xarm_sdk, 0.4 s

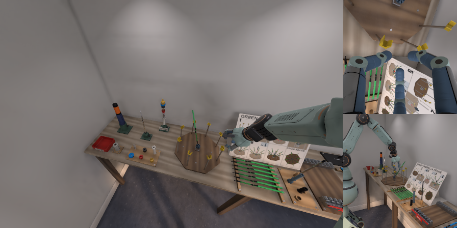R 493 5 201, 35 20 -92, 91 -29 29, 34, tips 0 -25 147, 21 13 147, -22 13 147. Base. Camera 54 230 740, 72 18 -67, 24 -97 0
arm.set_servo_cartesian([493.2, 5.2, 200.9, 162.6, -16.3, 77.4])
arm.set_gripper_position(205)
arm.move_thumb(0.0, -25.2, 147.1)
arm.move_index(21.4, 12.6, 146.7)
arm.move_middle(-22.1, 12.6, 146.7)
base.move(0.0, 0.0, 0.0)

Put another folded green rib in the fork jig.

arm.set_servo_cartesian([455.0, -56.5, 171.1, 163.8, -0.9, 116.7])
arm.move_thumb(0.0, -25.7, 147.1)
arm.move_index(22.1, 13.0, 146.5)
arm.move_middle(-22.8, 12.4, 146.7)
base.move(-0.1, -0.2, 0.0)
